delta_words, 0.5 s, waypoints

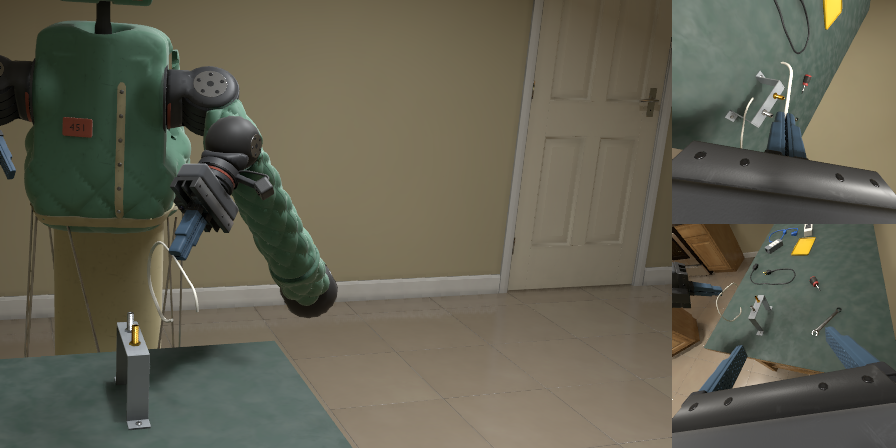R -532 309 1339, 55 58 -60, -75 2 -66, 110. L -201 384 1266, -27 65 -71, -43 -74 -52, 1. Camera 1459, 2 25 97, 100 -7 0

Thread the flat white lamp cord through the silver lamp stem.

R right 0 tipaway 0 L left 39 up 35 away 14 tipnear 4 ccw 7 tipleft 20 close 1
